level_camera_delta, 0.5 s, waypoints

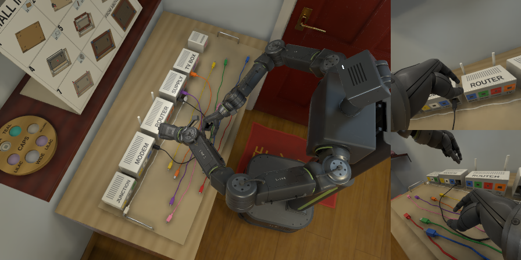R 98 1310 569, -10 63 -77, -99 0 13, 12, tips 13 22 104, 13 56 105, 5 37 62, -8 33 55, -18 33 50. L -88 1224 563, -15 89 42, 96 24 -15, 4, tips 12 -27 105, 13 -51 106, 5 -36 62, -8 -34 56, -18 -33 50. Base. Camera 1397, 3 91 41, 100 -3 0

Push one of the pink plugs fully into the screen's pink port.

R500500499501500500501t500500500i500500500m500500499r500500500l501500500 L500500499500500500501t500500500i500499500m500500500r500500500l500500500 B500634436
